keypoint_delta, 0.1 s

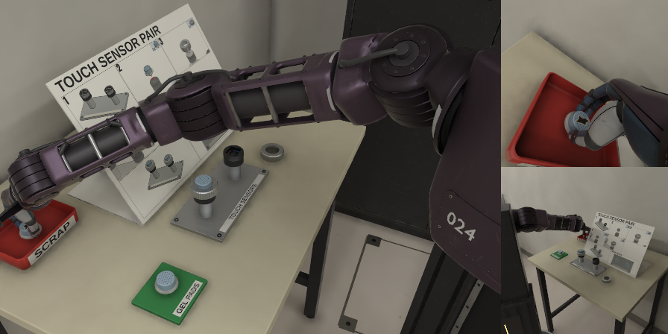R -403 604 572, -5 100 5, -75 -7 66, 26, tips 13 18 104, 21 56 106, 5 57 105, -9 36 47, -18 35 43. Base. Camera 630, 0 63 77, 100 0 0

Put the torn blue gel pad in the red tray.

R500493499512501489487499512t500493500i499512499m500509500r500497503l501498504 B500500500
